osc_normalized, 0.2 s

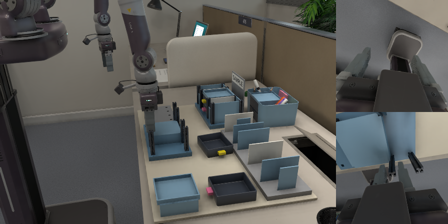R 408 -302 102, -1 1 -100, -4 -100 -1, 28. L 290 269 176, -1 0 -100, 17 -99 0, 94. Base. Camera 313 -1225 534, 16 91 -39, 98 -19 -5

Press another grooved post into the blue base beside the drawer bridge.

[0.000, 0.000, 0.000, 0.000, 0.000, 0.000, 0.40, 0.002, 0.001, -0.001, 0.000, 0.000, 0.000, -1.00, 0.000, 0.000, 0.000]
